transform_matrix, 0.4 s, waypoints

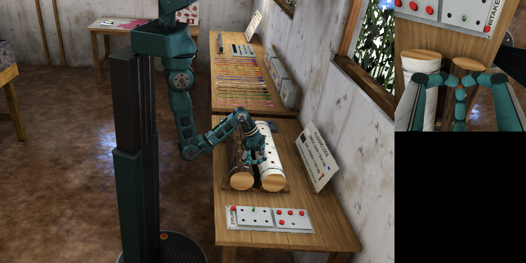R 380 145 178, 1 -1 -100, -100 -2 -1, 7, tips 0 -12 135, 10 6 136, -10 6 136. Base. Camera 533 -1090 1063, -27 81 -51, 94 35 5
matrix: 0.018 -1.000 0.007 0.380 -1.000 -0.018 -0.007 0.145 0.007 -0.007 -1.000 0.178; gripper: 0.007; thumb: 0.000 -0.012 0.135; index: 0.010 0.006 0.136; middle: -0.010 0.006 0.136
base: 0.000 0.000 0.000

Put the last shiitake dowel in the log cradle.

matrix: 0.254 -0.967 -0.003 0.331 -0.967 -0.254 -0.001 0.209 0.000 0.003 -1.000 0.170; gripper: 0.000; thumb: 0.000 -0.008 0.132; index: 0.003 0.001 0.131; middle: -0.003 0.001 0.131
